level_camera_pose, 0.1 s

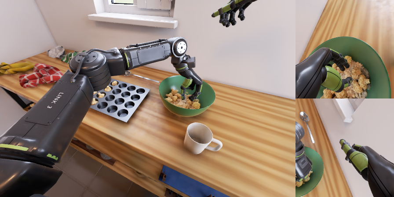R 287 102 459, 0 100 -1, -25 1 97, 0, tips 64 96 80, 23 81 105, 5 84 111, -13 78 105, -32 69 91. L 178 359 403, -14 97 -22, -97 -17 -15, 23, tips 15 -28 124, 24 -66 125, 6 -66 125, -10 -40 66, -22 -39 60. Base. Head 15 42. Camera 437, 0 67 74, 100 0 0
R572526365500600499475501597000t500500500i500500500m500500500r500500500l500500500 L544590351486597478403483485023t500500500i500500500m500500500r500500500l500500500 B500500500 E500500

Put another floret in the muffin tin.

R572526365501600499475501597000t500499499 L545590351486597478403483485023r500500499 E499500
